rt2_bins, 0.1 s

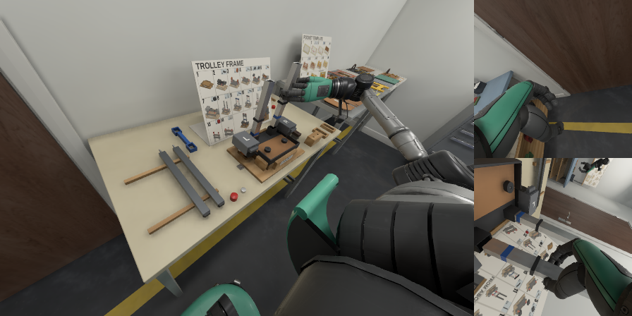R 463 -610 992, 95 0 -32, 0 100 0, 22, tips 15 29 124, 23 66 125, 7 66 125, -10 43 56, -22 42 51. L 391 497 929, 0 0 -100, -90 -44 0, 31, tips 15 -24 125, 24 -70 125, 6 -70 125, -10 -40 66, -21 -39 60. Base. Head -42 34. Camera 170 -59 1198, 46 -55 -69, -65 -74 16

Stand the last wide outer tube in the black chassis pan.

0 128 128 126 128 128 128 236 128 128 128 128 128 128 128 128 128 128 128 128 128 128 128 128 128 128 128 128 128 173 128 128 128 128 128 128 128 128 128 128 128 128 128 128 128 128 128 128 128 128
